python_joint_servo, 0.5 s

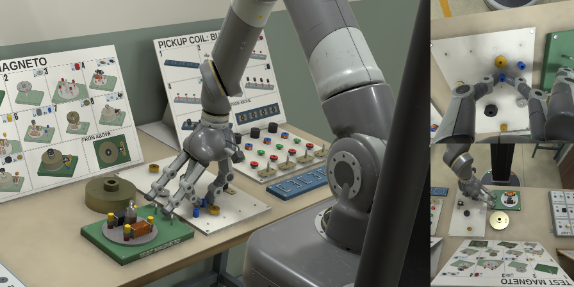R joints 13 40 -8 109 2 37 -118, 550 -164 25, 0 2 -100, 18 98 2, 10, tips 0 -18 176, 30 116 164, 0 15 178, -30 121 160. Torso joints 788. Camera -412 871 778, 62 -68 -40, -70 -71 11
arm.servo_j([0.228, 0.704, -0.132, 1.894, 0.039, 0.650, -2.064])
arm.gripper.move(0.010)
arm.move_thumb(0.000, -0.018, 0.176)
arm.move_index(0.030, 0.116, 0.164)
arm.move_middle(0.000, 0.015, 0.178)
arm.move_ring(-0.030, 0.121, 0.160)
torso.move(0.788)

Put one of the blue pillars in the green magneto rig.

arm.servo_j([0.167, 0.645, -0.156, 1.912, 0.029, 0.697, -1.981])
arm.gripper.move(0.000)
arm.move_thumb(0.000, -0.016, 0.175)
arm.move_index(0.030, 0.120, 0.161)
arm.move_middle(0.000, 0.012, 0.177)
arm.move_ring(-0.030, 0.120, 0.162)
